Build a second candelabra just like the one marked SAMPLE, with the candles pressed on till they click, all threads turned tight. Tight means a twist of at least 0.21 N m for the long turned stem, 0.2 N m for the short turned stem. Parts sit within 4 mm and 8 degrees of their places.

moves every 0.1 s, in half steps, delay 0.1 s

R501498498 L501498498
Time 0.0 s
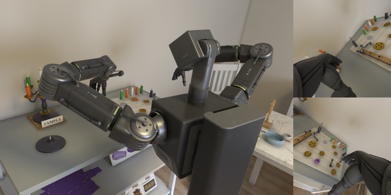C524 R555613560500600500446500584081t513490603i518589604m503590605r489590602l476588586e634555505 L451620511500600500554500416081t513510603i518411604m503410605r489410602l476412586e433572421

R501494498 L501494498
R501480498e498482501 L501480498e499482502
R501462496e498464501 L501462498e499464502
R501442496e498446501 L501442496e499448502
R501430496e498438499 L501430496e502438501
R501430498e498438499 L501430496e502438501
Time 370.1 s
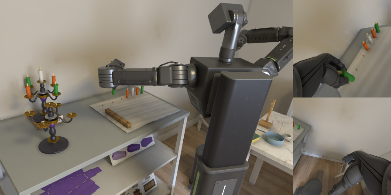C524 R638592621500600500475500597081t513490603i518589604m503590605r489590602l476588586e695534544 L457643591499600501542501409013t512474604i521450605m505449605r492466548l482466543e463590494

L455450353i498509497r500499499l500499500
L454452355498502499500
L452454354
L450456354e545440380
L451458352498500499500e551452387
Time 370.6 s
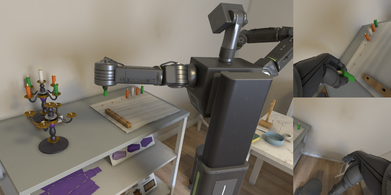C524 R638592621500600500475500597081t513490603i518589604m503590605r489590602l476588586e695534544 L448634563499600500541500409013t512474604i521450605m505449605r492465547l482465543e466577468

L449460352
L449462352
L447464353
L446464355
L444468354
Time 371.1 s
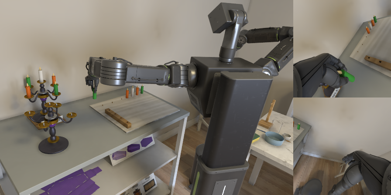C524 R638592621500600500475500597081t513490603i518589604m503590605r489590602l476588586e695534545 L439627537499600499541500409013t512474604i521450605m505449605r492465547l482465543e477569447

L444470354
L442474354
L442476354
L440480355
L437482357498502499500
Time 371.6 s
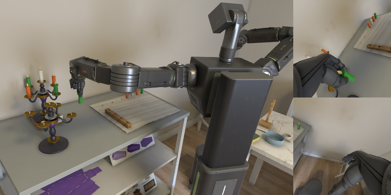C524 R638592621500600500475500597081t513490603i518589604m503590605r489590602l476588586e695534545 L426621507500600500541500409013t512474604i521450605m505449605r492465547l482465543e487569434

L435488358
L430492359
L428500360
L424504366
L427512381
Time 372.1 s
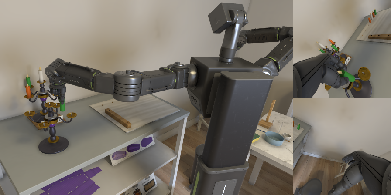C524 R638592621500600500475500597081t513490603i518589604m503590605r489590602l476588586e695534545 L413619479500600500541500409013t512474604i521450605m505449605r492465547l482465543e489575432

L434516401
L454512434
hold
Lt503482494i497510496m499507497r500499500
hold
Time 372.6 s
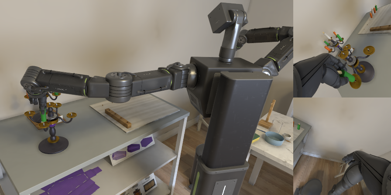C524 R638592621500600500475500597081t513490603i518589604m503590605r489590602l476588586e695534545 L401621462500600500541500409013t512474604i521450605m505449605r492465547l482465543e481579439

L502498499
L502500499498500501500
hold
hold
hold
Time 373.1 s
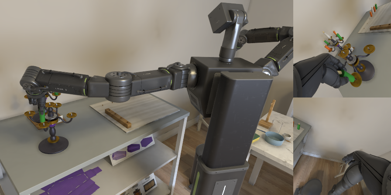C524 R638592621500600500475500597081t513490603i518589604m503590605r489590602l476588586e695534545 L400622461500600498541499409013t513474604i519449605m504449605r492464547l482465543e481579440

L502504501501498496500
L503510503502498492500
L503516503
L503520503
L502522501
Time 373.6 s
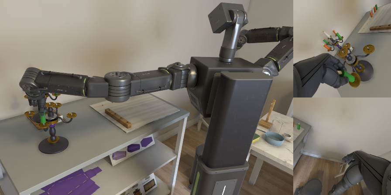C524 R638592621500600500475500597081t513490603i518589604m503590605r489590602l476588586e695534545 L401624461503600499541498409013t513474604i519449605m504449605r492464547l482465543e480579441

L502524499
hold
L502510499
hold
hold
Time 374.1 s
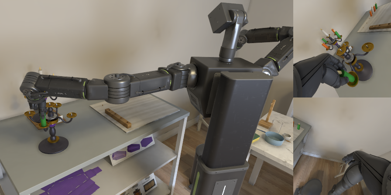C524 R638592621500600500475500597081t513490603i518589604m503590605r489590602l476588586e695534545 L401627461503600499541498409013t513474604i519449605m504449605r492464547l482465543e480581441

Lt501483494m501506498
hold
Lt502479492i499512495m500508497
L502510499t503471486i498517493m499513494
L502518499t504470486
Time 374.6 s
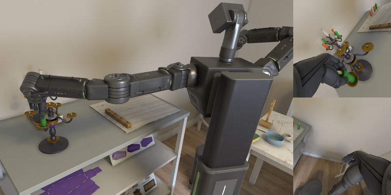C524 R638592621500600500475500597081t513490603i518589604m503590605r489590602l476588586e695534545 L401627461503600499541498409012t512474604i520450605m505449605r492464547l482465543e480581441

L502526499t504470486m500514494
L501532498
L498530499
hold
L496514499e498496499
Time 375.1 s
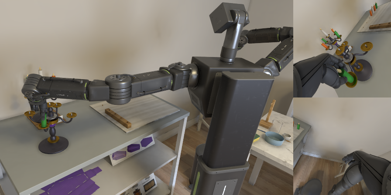C524 R639592621500600500475500597081t513490603i518589604m503590605r489590602l476588586e695534545 L401629461502600500542499409010t510472603i522451605m506448605r492464547l482465543e480582441

L495504497
L495494497
L497486497i495515494m498516492
L499486498
hold
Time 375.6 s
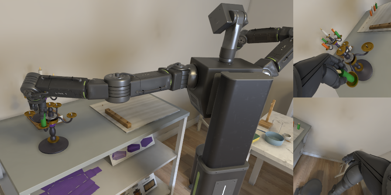C524 R638592621500600500475500597081t513490603i518589604m503590605r489590602l476588586e695534544 L401628461503600499541498409010t508472603i522451605m505448605r492464547l482465543e480581441

hold
hold
hold
hold
L502492501t507468483i496519492m502516492
L502490501t507465480i495520490m502517490
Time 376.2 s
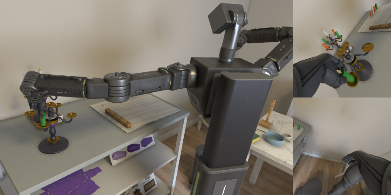C524 R638592621500600500475500597081t513490603i518589604m503590605r489590602l476588586e695534544 L401627461503600499541498409010t509472604i521450605m502449605r492464547l482465543e480580441

L502498499i497522490
L502512499i499523489
L502526499i496522490
L502532499i496522489
L502536499
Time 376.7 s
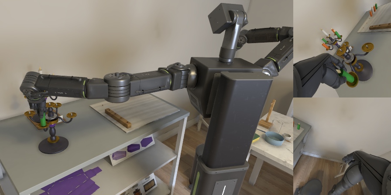C524 R638592621500600500475500597081t513490603i518589604m503590605r489590602l476588586e695534544 L401628461503600499541498409008t508470603i520449606m500451604r492464547l482465543e480581441

L502538499
L501538498t510467481i495519491m504515492
L496534499
L494520500
L496500501
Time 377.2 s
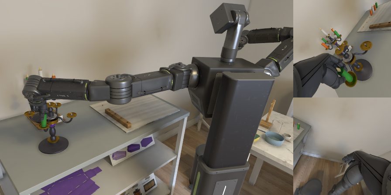C524 R639592621500600500475500597081t513490603i518589604m503590605r489590602l476588586e695534545 L402630461502600500542499409007t505468601i522450605m507447605r492464547l482465543e480583441

L496486499499502498500
L497476497
L499476496t518470484i496516492m495521490
hold
hold
